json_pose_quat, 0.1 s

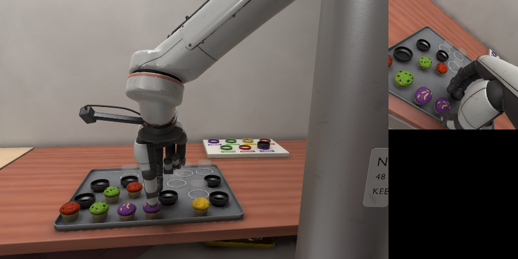R 340 355 872, 3 -1 -100, 99 14 3, 44, tips 21 34 176, 33 99 178, 9 99 178, -14 57 94, -31 56 85. Base. Camera -215 249 1143, 97 2 -22, 3 -100 0
{"arm": {"position": [0.340, 0.355, 0.872], "rotation": [0.014, 0.656, 0.755, 0.007], "gripper": 0.044, "thumb": [0.021, 0.034, 0.176], "index": [0.033, 0.099, 0.178], "middle": [0.009, 0.099, 0.178], "ring": [-0.014, 0.057, 0.094], "little": [-0.031, 0.056, 0.085]}, "base": [0.000, 0.000, 0.000]}

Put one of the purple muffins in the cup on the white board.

{"arm": {"position": [0.341, 0.355, 0.867], "gripper": 0.045, "thumb": [0.021, 0.033, 0.176], "index": [0.034, 0.099, 0.178], "little": [-0.030, 0.056, 0.085]}}
